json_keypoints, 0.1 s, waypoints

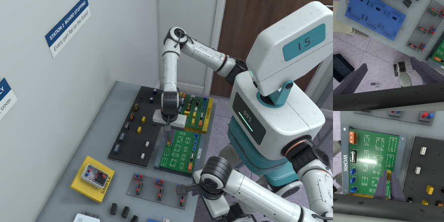R 409 -134 52, 0 -1 -100, 82 -57 0, 10. L 436 251 190, 0 0 -100, 0 -100 0, 128. Base. Camera 659 508 1040, -23 -62 -75, -94 34 0
{"right": {"points": [409.6, -132.8, 172.3, 397.1, -125.1, 52.3, 421.7, -142.4, 52.4]}, "left": {"points": [436.0, 250.5, 309.7, 436.1, 176.6, 189.7, 435.9, 324.6, 189.8]}, "base": [0.0, 0.0, 0.000]}

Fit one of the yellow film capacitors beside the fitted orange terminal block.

{"right": {"points": [410.8, -104.6, 173.3, 399.4, -96.3, 53.3, 422.1, -112.2, 53.3]}, "left": {"points": [436.4, 251.0, 310.1, 436.5, 176.9, 190.1, 436.3, 324.9, 190.0]}, "base": [-0.6, 0.0, 0.000]}
